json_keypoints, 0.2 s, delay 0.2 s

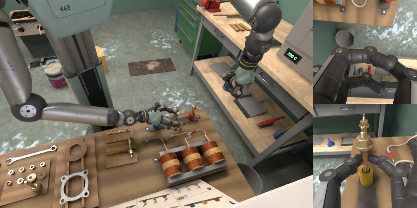R 492 167 86, 44 87 -24, 90 -44 2, 5, tips 0 -12 144, 23 77 145, 0 11 146, -23 77 145. L 655 321 256, 0 0 -100, -89 45 0, 18, tips 0 19 129, 23 22 97, 0 -17 131, -23 22 98. Base. Camera 778 -255 762, -45 46 -77, 69 72 3
{"right": {"points": [439.3, 63.3, 114.8, 480.5, 173.0, 86.1, 502.8, 162.0, 86.7], "thumb": [0.0, -11.7, 144.1], "index": [23.0, 77.5, 144.7], "middle": [0.0, 10.9, 145.9], "ring": [-23.0, 77.5, 144.7]}, "left": {"points": [654.9, 321.3, 375.8, 637.9, 330.0, 255.8, 671.9, 313.0, 255.8], "thumb": [0.0, 19.1, 128.9], "index": [23.0, 21.7, 97.3], "middle": [0.0, -16.8, 130.5], "ring": [-23.0, 21.7, 97.6]}, "base": [0.0, 0.0, 0.000]}

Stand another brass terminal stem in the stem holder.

{"right": {"points": [439.4, 63.4, 102.8, 482.9, 171.9, 74.1, 500.8, 163.1, 74.6], "thumb": [0.0, 7.5, 134.0], "middle": [0.0, -19.3, 128.9]}, "left": {"points": [655.0, 321.2, 375.7, 638.2, 329.8, 255.7, 671.7, 313.1, 255.7], "thumb": [0.0, 18.4, 128.3], "index": [23.0, 21.6, 98.0], "middle": [0.0, -16.8, 130.9], "ring": [-23.0, 21.7, 98.3]}, "base": [0.1, -0.1, 0.000]}
